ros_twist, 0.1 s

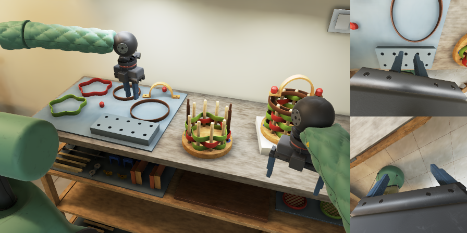R 525 -486 138, 0 0 -100, 0 -100 0, 110. L 658 160 140, 2 -2 -100, 0 -100 2, 28. Camera -93 -517 718, 70 44 -57, 53 -85 -1

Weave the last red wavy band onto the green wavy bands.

right_twist: {linear: {x: -0.001, y: -0.001, z: 0.000}, angular: {x: 0.00, y: 0.00, z: 0.00}}
right_gripper: {position: 0.110}
left_twist: {linear: {x: 0.038, y: 0.234, z: -0.041}, angular: {x: 0.04, y: 0.02, z: 0.51}}
left_gripper: {position: 0.028}
